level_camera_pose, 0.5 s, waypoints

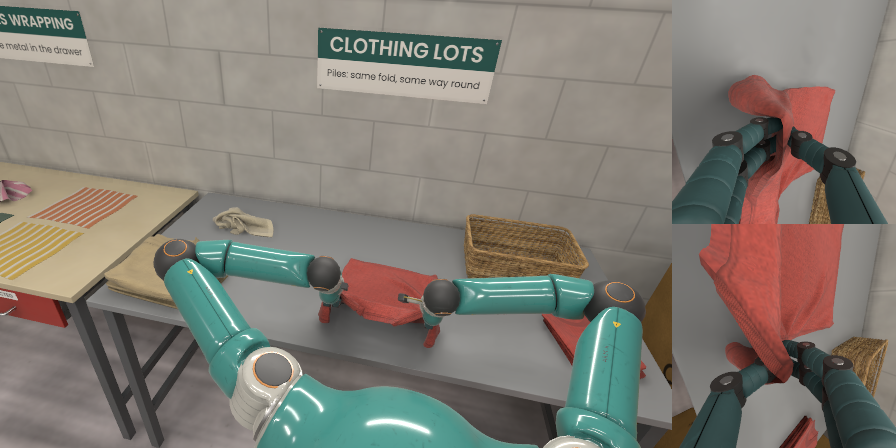R 268 707 743, 14 76 63, 16 -65 75, 0, tips 0 -6 146, 12 4 147, -12 5 147. L 29 702 800, 14 77 63, 17 -64 75, 0, tips 0 5 146, 12 -6 147, -12 -5 148. Base. Camera 828, 2 52 85, 100 -4 0
R567677436514576563516435575000t500500500i500500500m500500500 L507676450514577563517436575000t500500500i500500500m500500500 B500500500

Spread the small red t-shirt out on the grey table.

R567677436514577563516436575000t500527483i500479488m500478488 L507676450514577562517436575000t500472482i500522488m500524486 B503500500
